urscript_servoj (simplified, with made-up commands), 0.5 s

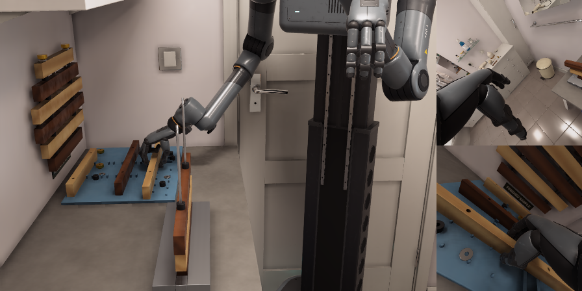R joints -35 20 -1 85 -38 -32 92, 270 -517 37, 7 -12 -99, 55 -82 13, 26, tips 17 25 124, 25 67 125, 6 68 124, -13 40 67. L joints 21 8 -12 128 -10 -115 30, 509 216 464, 0 0 -100, -94 -33 0, 96, tips 17 13 122, 29 -106 123, 6 -107 125, -18 -107 121. Torso joints 896. Camera 1424 490 627, -79 -51 -33, -54 84 -2
right: servoj([-0.6084, 0.3546, -0.0104, 1.4789, -0.6685, -0.5669, 1.6069])
right: rq_move(185)
right: set_thumb([0.017, 0.025, 0.124])
right: set_index([0.025, 0.067, 0.125])
right: set_middle([0.006, 0.068, 0.124])
right: set_ring([-0.013, 0.040, 0.067])
left: servoj([0.3589, 0.1378, -0.2066, 2.2358, -0.1787, -2.0112, 0.5295])
left: rq_move(0)
left: set_thumb([0.017, 0.013, 0.122])
left: set_index([0.029, -0.106, 0.123])
left: set_middle([0.006, -0.107, 0.125])
left: set_ring([-0.018, -0.107, 0.121])
set_torso([0.896])

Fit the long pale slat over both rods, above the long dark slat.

right: servoj([-0.6093, 0.3545, -0.0104, 1.4800, -0.6691, -0.5671, 1.6070])
right: rq_move(219)
right: set_thumb([0.017, 0.032, 0.123])
right: set_index([0.025, 0.058, 0.124])
right: set_middle([0.006, 0.063, 0.124])
left: servoj([0.3583, 0.1379, -0.2059, 2.2369, -0.1785, -2.0113, 0.5290])
